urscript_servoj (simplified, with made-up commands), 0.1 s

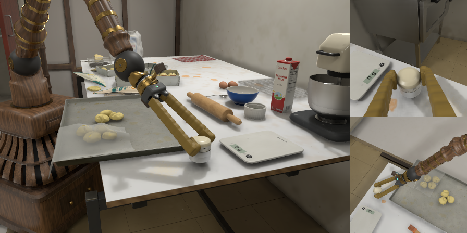R joints 18 41 100 -23 -17 -163, 1119 -309 72, 81 -13 -57, -16 -99 0, 60. Camera 1364 -984 418, -41 84 -35, 90 44 1
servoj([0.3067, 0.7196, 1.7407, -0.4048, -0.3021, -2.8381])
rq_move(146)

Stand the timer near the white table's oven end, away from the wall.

servoj([0.3147, 0.7023, 1.7458, -0.4448, -0.2938, -2.8027])
rq_move(163)
